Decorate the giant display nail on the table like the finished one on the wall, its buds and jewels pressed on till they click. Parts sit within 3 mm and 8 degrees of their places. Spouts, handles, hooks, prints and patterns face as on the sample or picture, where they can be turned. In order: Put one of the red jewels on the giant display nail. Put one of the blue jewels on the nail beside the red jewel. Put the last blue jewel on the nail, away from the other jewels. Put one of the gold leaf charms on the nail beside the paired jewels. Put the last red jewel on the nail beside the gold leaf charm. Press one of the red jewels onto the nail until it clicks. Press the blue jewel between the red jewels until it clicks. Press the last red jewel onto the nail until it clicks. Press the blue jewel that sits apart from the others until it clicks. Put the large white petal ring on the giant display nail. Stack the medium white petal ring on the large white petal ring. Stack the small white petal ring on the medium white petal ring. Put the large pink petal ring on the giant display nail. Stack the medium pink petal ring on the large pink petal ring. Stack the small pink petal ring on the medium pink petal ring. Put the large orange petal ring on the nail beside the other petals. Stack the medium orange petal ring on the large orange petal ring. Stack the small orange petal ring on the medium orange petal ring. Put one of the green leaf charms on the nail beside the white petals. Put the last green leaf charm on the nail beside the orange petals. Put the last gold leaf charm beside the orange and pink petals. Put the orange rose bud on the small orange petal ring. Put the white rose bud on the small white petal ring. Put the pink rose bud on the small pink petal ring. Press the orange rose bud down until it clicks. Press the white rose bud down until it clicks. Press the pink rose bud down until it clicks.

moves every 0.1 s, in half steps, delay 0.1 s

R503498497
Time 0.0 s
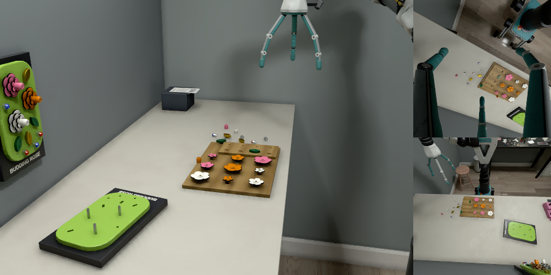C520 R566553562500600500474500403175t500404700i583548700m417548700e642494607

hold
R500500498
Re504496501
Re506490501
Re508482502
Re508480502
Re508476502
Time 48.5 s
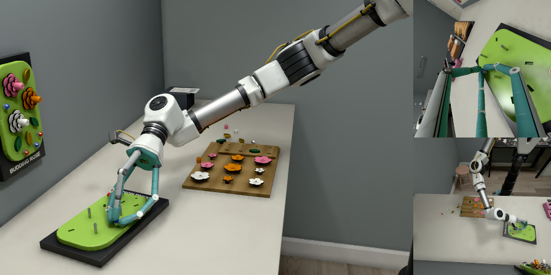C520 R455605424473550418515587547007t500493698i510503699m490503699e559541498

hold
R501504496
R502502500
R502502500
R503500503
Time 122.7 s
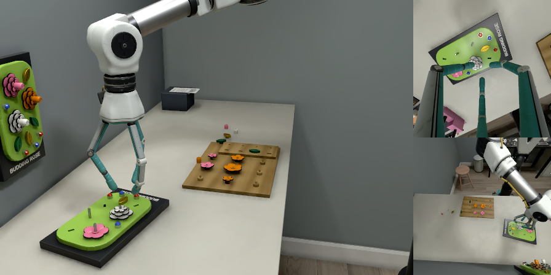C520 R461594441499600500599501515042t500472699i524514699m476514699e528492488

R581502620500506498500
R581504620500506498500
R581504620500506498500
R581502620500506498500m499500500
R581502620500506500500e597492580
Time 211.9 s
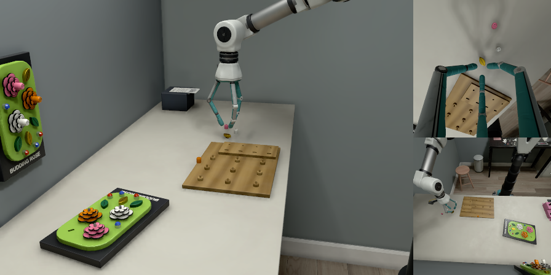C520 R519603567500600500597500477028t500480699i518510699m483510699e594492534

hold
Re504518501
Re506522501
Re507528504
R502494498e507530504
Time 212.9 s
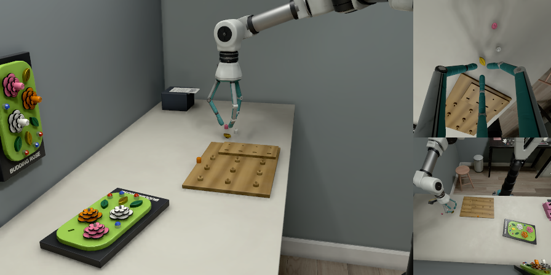C520 R519603567500600500597500477028t500480699i518510699m483510699e598501536

Re509544504
Re509544504
Re507544504
Re503540505
Re505544505
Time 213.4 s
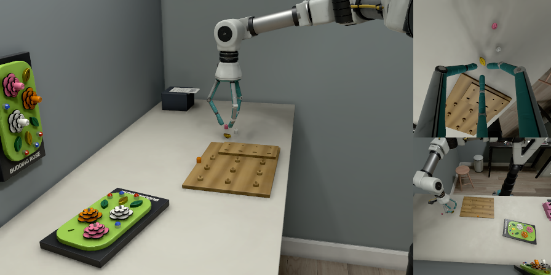C520 R518603567500600500597500477028t500480699i518510699m483510699e601510537

R503498497e505546505
Re503546505
Re501538504
R500496498
Re498524502
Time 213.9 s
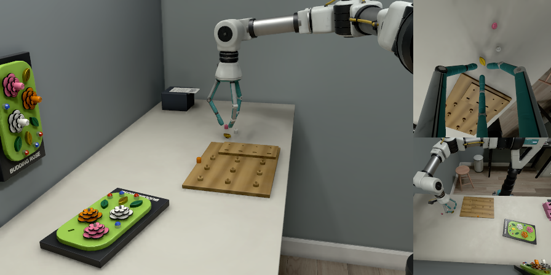C520 R519603567500600500597500477028t500480699i518510699m483510699e603516538

R501500496
R503500497
hold
hold
hold
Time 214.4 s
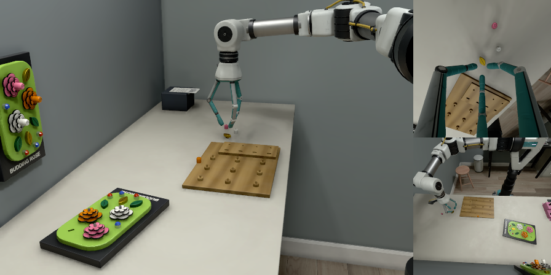C520 R519603567500600500597500477028t500480699i518510699m483510699e603519538

hold
R499514504500502500500
R496528507
R496542511
R496546509
R497540505
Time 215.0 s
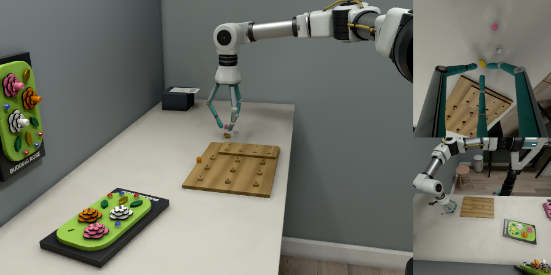C520 R518607569500600500597500477028t500480699i518510699m483510699e602520538

R500534500
R500520498
R503510497
hold
Rt500501500i498499500m502499500
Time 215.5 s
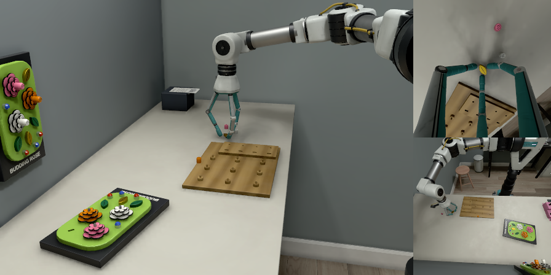C520 R517614570500600500597500477028t500480699i518510699m483510699e600521538

Rt500503500i496498500m503498500
Ri496498500m503498500
Rt500503500i496498500m503498500
Rt500503500i496498500m503498500
Rt500503500m504498500
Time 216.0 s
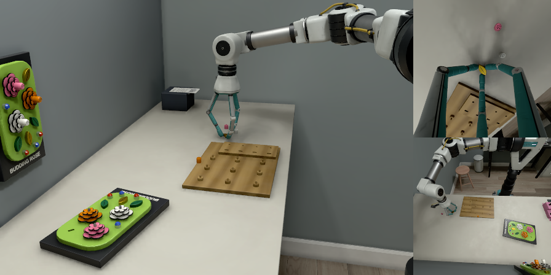C520 R518614569500600500597500477019t500483699i513507700m486508699e600522538

Rt500499501i500500499m500501500
Rt500502499i494497498m505498498
Rt500507498i489494496m510494496
hold
hold
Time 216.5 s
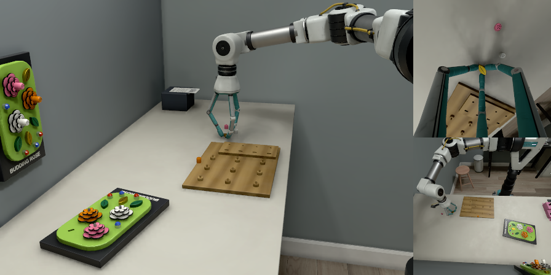C520 R518614569500600500597500477016t500485699i512507699m487506699e600522538

Rt500506498i489494496m509497497
hold
hold
R501480496
R496462489
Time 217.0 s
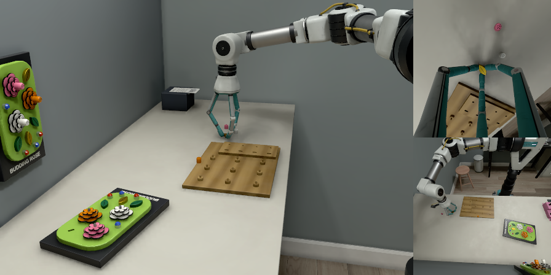C520 R518614569500600500597500477016t500485699i512507699m488507699e600522538

R483442466500492500500
R467436434500486500500
R451444404500478500500
R441458385500474500500
R437472376500470500500
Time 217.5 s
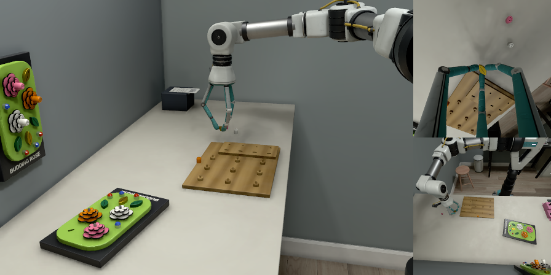C520 R511603557500600500599500486016t500485699i512507699m488507699e598519538

R433482373498468500500
R434488371498468500500i489493496m510497497e437486491
R434492371498470500500
R434492371500470500500
R434492371500470500500
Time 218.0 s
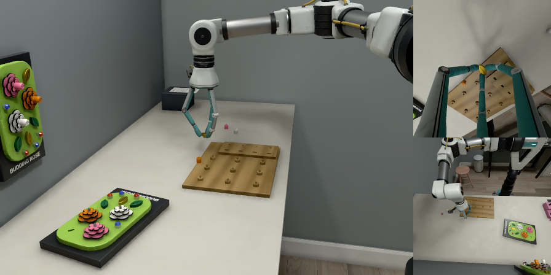C520 R498601534500600500600500506016t500485699i512507699m488507699e588517537

R433492373500470500500
R434492371498470502500
R433492373500468502500
R435492372500468502500e408490462
R434492371500468500500
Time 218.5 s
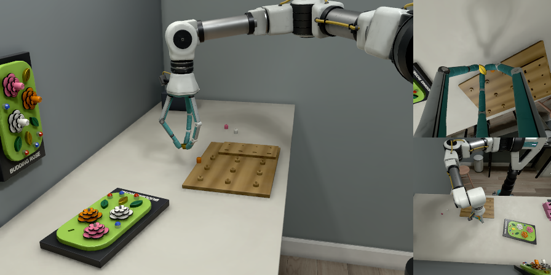C520 R484600509500600500596500528016t500485699i512507699m488507699e571516532

R434492371500470500500
R433492373500470502500
R435492374500470502500
R435492374500470502500
R434492371500470500500
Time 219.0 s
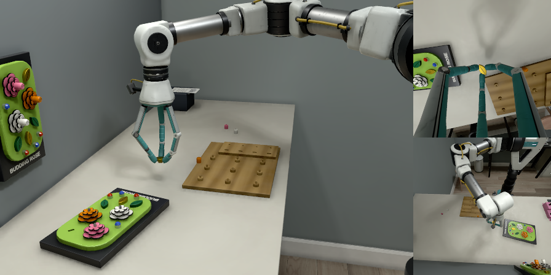C520 R468599481500600500587500549016t500485699i512507699m488507699e548514519

R434492371500470500500e410496421
R434492371500468502500
R435492374500468502500
R433490373500470502500
R433492373500470502500
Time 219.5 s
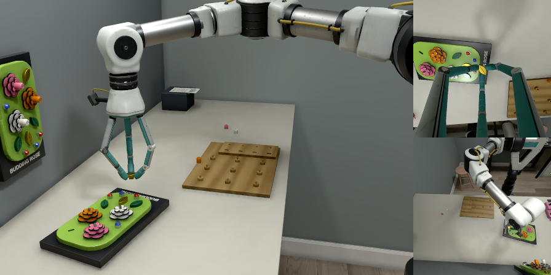C520 R454598455500600500574500567016t500485699i512507699m488507699e529513502

R434494371500470500500
R435498372500470500500
R435502374500470502500
R441510385500472502500t500505499i488493495m510498497
R451518404500476502500
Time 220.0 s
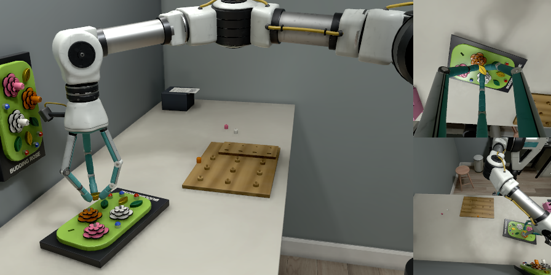C520 R441597432501600500560500580016t500485699i512507699m488507699e517515483

R468526432500484502500
R480528459500490502500
R492522482
hold
hold
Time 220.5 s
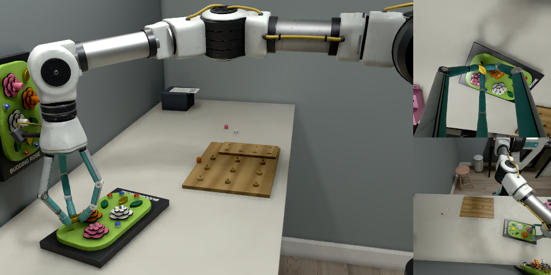C520 R435603421500600499552500586016t500485699i512506699m488507699e511520468

hold
hold
Ri488494495m509497497
R502498498
R504498501
hold
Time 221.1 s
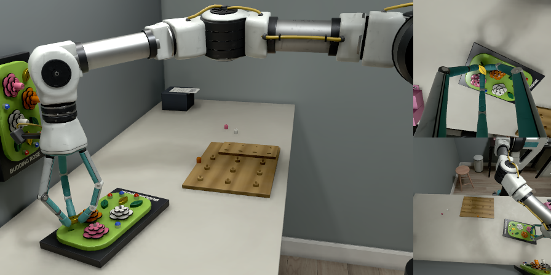C520 R435603421500600499552501586016t500485699i512507699m488507699e511520468

hold
hold
hold
R495502495502502500500
R489506496502506500500
R485508493502508500500
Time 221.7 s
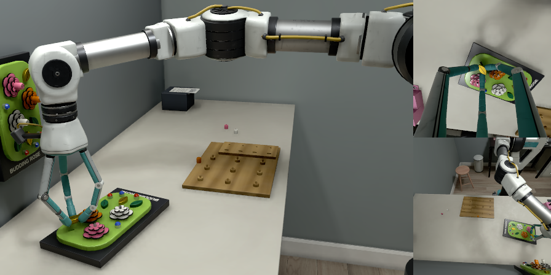C520 R435603422500600500552500585016t500485699i512507699m488507699e511520468

R487508495500508500500
R493506496
R498506498
R505508497
R507510497i487494495m508496497
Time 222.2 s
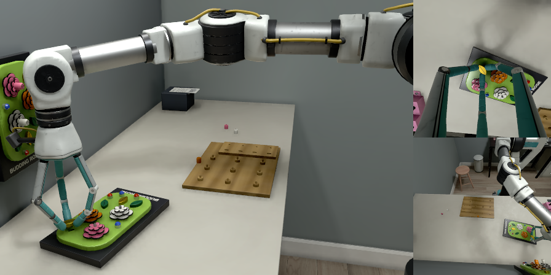C520 R432605421500600500556500583016t500485699i512507699m488507699e511522465

R505510497
R502508498
hold
hold
hold
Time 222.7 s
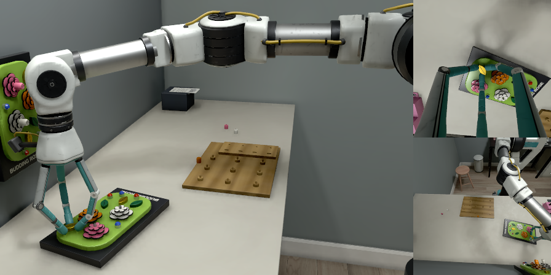C520 R433607421500600500555500583016t500485699i512507699m487506699e511523465

hold
Rt500502499i494497498m505499499
Rt500501500i500500501m501500500
Rt500499500i501500500m499500500
Rt500498500i501501500m499501500
Rt500498500i501501499m499501500
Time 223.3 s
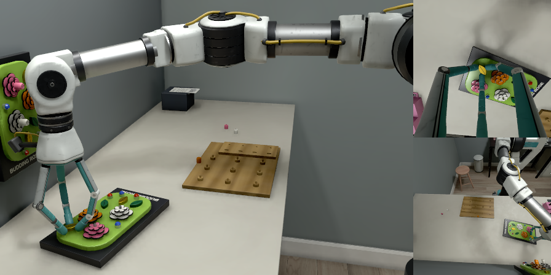C520 R433607421500600500555500583019t500484699i513508699m486507699e511523465

Rm499501500
R502488498
R504472499i502501500m499501500
R513454515m499501500
R532444544t500499500i502501501m499501500
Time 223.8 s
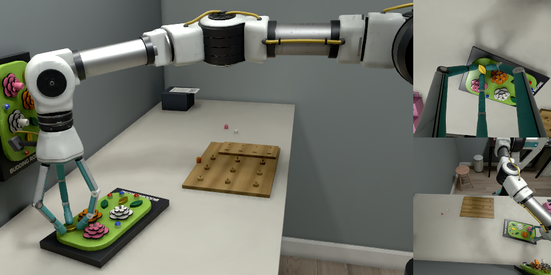C520 R433605421500600500555500583022t500482699i515509699m485508699e511521466

R552448574500498500500
R569460599
R577474610
R580486613500498498500e566482623
R580492615e570482613
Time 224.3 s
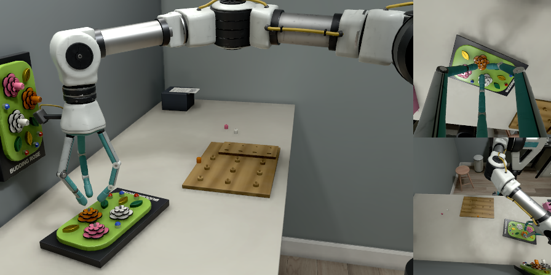C520 R444597438499600500555501584024t500481699i516510700m484509699e521515490

R582496616500496498500e575490608
R582496616e580492603
R582498616e583502598
R580498615500498498500e587502590
R580498615
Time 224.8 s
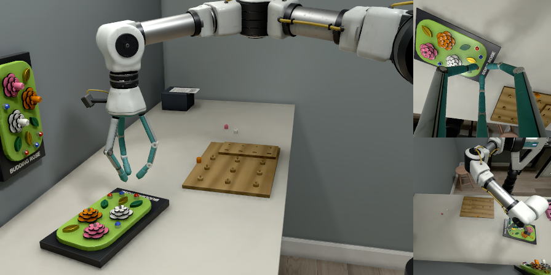C520 R460597462499600500553501585024t500481699i516510700m484509699e538513511

R580496615500498498500
R582496616
R580496615500498498500
R580498615
R580500613
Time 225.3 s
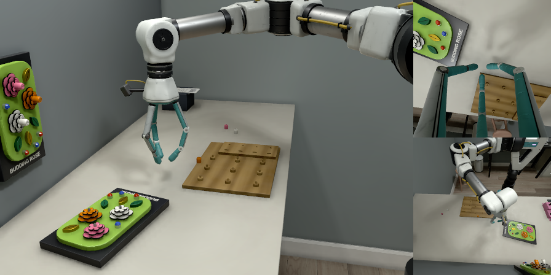C520 R477596486500600500552501585024t500481699i516510700m484509699e559514526

R580502613500498500500e606508549
R575506606e596504539
R567512596502496500500e585506531
R553516577e569514523
R538522553e544516514
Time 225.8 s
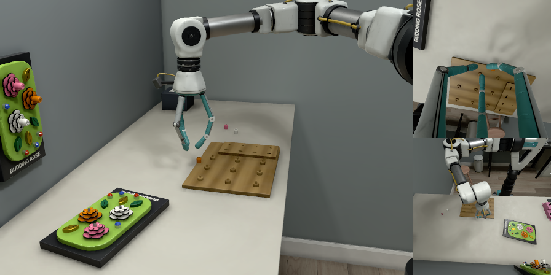C520 R491598506499600499551501586024t500481699i516510700m484509699e576515533

R522520529500500498500
hold
hold
R502500498
hold
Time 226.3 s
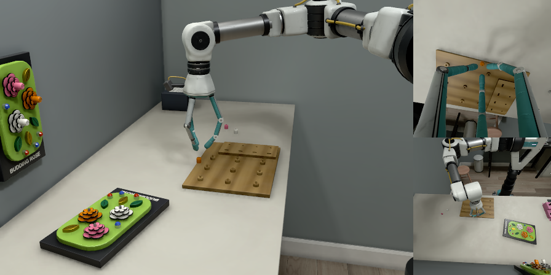C520 R496601514500600500550500586024t500481699i516510700m484509699e582517535

hold
R498512498
R497526497
R497538497
R497542497
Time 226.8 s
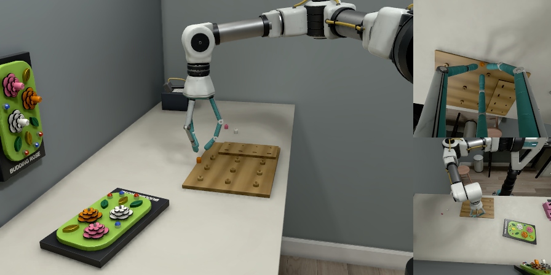C520 R496603514500600500550500586024t500481699i516510700m484509699e581517535

R498536498
R500532498
R500520498
hold
hold
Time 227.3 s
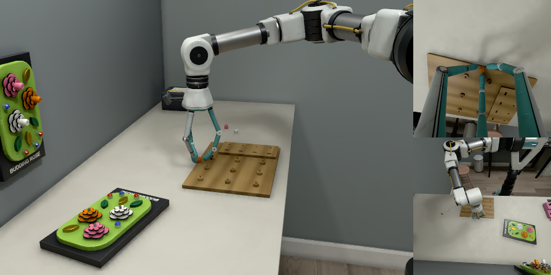C520 R495611514500600500550500586024t500481699i516510700m484509699e580520535

Rt500502500i497498500m502499500
Rt500504500i496497500m504498500
Rt500504500i495497500
Rt500504500i495497500m504498500
Rt500504500m504498500
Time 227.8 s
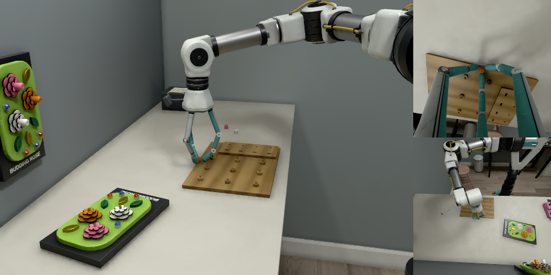C520 R495611514500600500550500586016t500485699i512507700m488507699e580520535

Rt500501500i498499499m502499500
Rt500505498i493496497m507496497
Rt500506497i491495496m508495496
Ri491495497m508495497
hold
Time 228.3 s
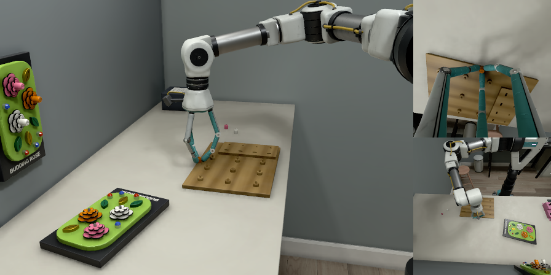C520 R495611514500600500550500586010t500488699i509505699m490506699e580520535

Rt500506499
hold
Rm508496497
hold
hold
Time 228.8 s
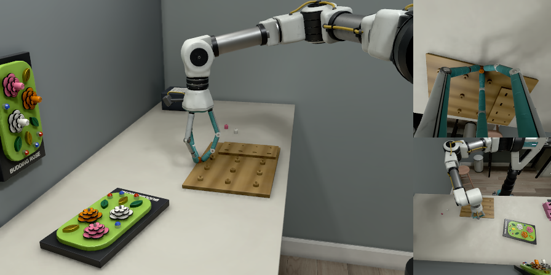C520 R495611514500600500550500586010t500488699i509505699m490506699e580520535

R499480494
R494464489
R479448465500504500500
R460444438500510500500
R442450410502514500500e426478474
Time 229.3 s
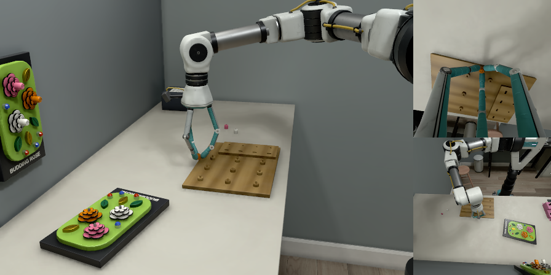C520 R494607512500600500551500586010t500488699i509505699m490506699e579519535

R430460395502516500500e408478464
R426472386500518500500e399484456
R422478385500518500500e398488450
R423484383500518500500e398494443
R423486383500518500500e401494438
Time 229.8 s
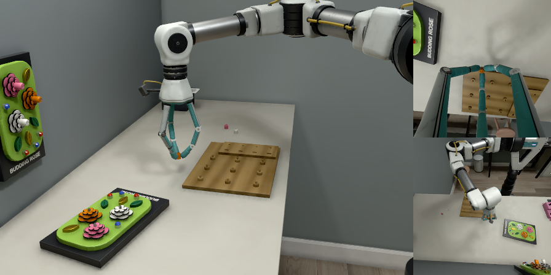C520 R478600490500600500561500579010t500488699i509505699m490506699e557514525

R425486382500518502500
R425486384500518502500
R425486384500518502500
R423486383500518502500
R423486383500518502500
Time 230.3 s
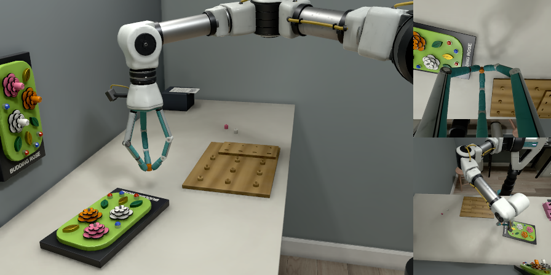C520 R464598470500600500570500572010t500488699i509505699m490506699e540513513

R423488383500518502500
R425490384500518502500
R424494386500518502500
R432500396500516502500i493495497m508494497
R442506410502514500500
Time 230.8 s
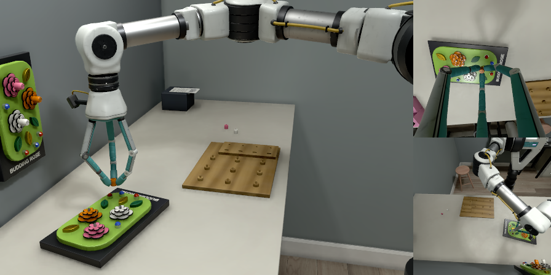C520 R446596444500600500579500561010t500488699i509505699m490506699e520515489

R459514434502510500500
R474518458
R488514479500504502500
R496508491
hold
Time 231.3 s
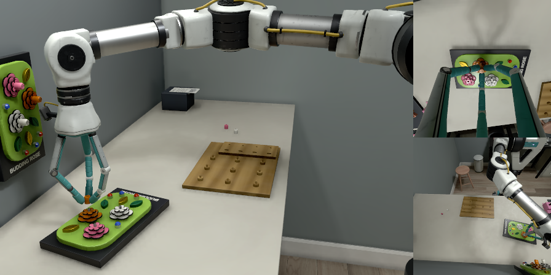C520 R439599433500600500583500556010t500488699i509505699m490505699e515517479

hold
hold
R505502497
R505506495
R507508495
R507510495
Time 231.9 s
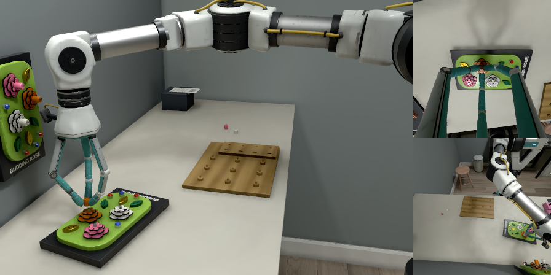C520 R439600433500600500583500556010t500488699i509505699m490505699e515517479

R505508497
R503508497
R500506498
hold
R502502498m509496497
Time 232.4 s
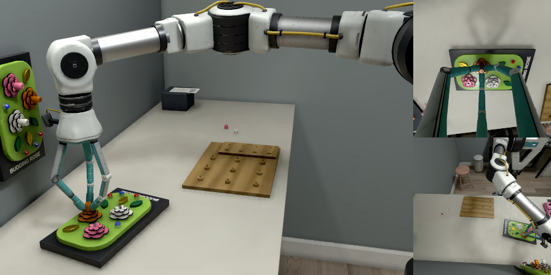C520 R439602433500600500583500556010t500488699i509505699m490505699e515519479

hold
hold
hold
hold
Rt500516494i481489492m519488491
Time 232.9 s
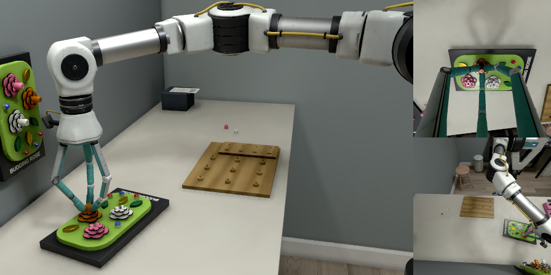C520 R439602433500600500583500556010t500488699i509505699m490506699e515519479

R500498498500498500500t500529487i465480481m535479480
R500500498t500539479i453473468m547472468
R500502498t500538480m547471468
R503506497m547469467
R502506498t500535482i453473468
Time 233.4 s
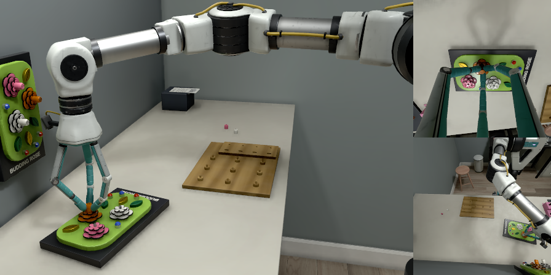C520 R439603433500600500582500557007t500491697i508505699m492508699e515519479

R502508498t500531485i457475472m542470471
R502510498t500535482i453473468m546467467
R502510498
Rt500535483i453474469
R502504498
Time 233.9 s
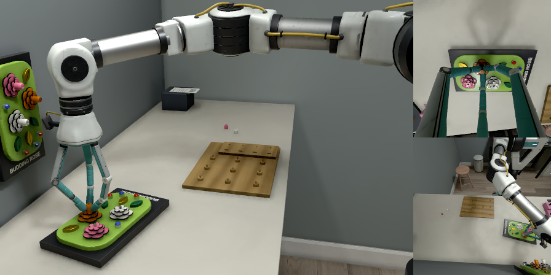C520 R439603433500600499582501557006t500491697i507505698m492507698e515519479

R502498498t500527488i463480479m536474478
R502494498t500509497i487492495m513491495
R502492498t500499500i501500500m500501500e498492498
Rt500499500i501500500m499501500
Rt500499500i501501500m499501500
